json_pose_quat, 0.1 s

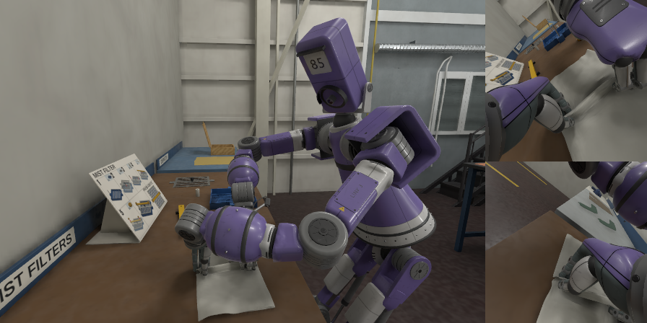R 402 130 16, 0 0 -100, 0 100 0, 2, tips 14 32 124, 21 49 125, 4 51 125, -13 47 122. L 542 130 16, 0 0 -100, -1 100 0, 3, tips 16 -34 124, 21 -52 125, 4 -51 125, -12 -47 122. Base. Camera 490 782 465, -9 -98 -19, -100 9 0
{"right": {"position": [0.402, 0.130, 0.016], "rotation": [0.002, 0.002, -1.000, 0.001], "gripper": 0.002, "thumb": [0.014, 0.032, 0.124], "index": [0.021, 0.049, 0.125], "middle": [0.004, 0.051, 0.125], "ring": [-0.013, 0.047, 0.122]}, "left": {"position": [0.542, 0.130, 0.016], "rotation": [0.001, 0.004, -1.000, 0.000], "gripper": 0.003, "thumb": [0.016, -0.034, 0.124], "index": [0.021, -0.052, 0.125], "middle": [0.004, -0.051, 0.125], "ring": [-0.012, -0.047, 0.122]}, "base": [0.000, 0.000, 0.000]}

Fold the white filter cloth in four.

{"right": {"position": [0.402, 0.129, 0.013], "rotation": [0.003, 0.001, -1.000, 0.001], "gripper": 0.001, "thumb": [0.016, 0.046, 0.120], "index": [0.020, 0.042, 0.122], "middle": [0.004, 0.046, 0.123], "ring": [-0.012, 0.047, 0.121]}, "left": {"position": [0.542, 0.131, 0.013], "rotation": [0.003, 0.005, -1.000, 0.000], "gripper": 0.000, "thumb": [0.017, -0.046, 0.120], "index": [0.021, -0.047, 0.123], "middle": [0.005, -0.048, 0.124]}}
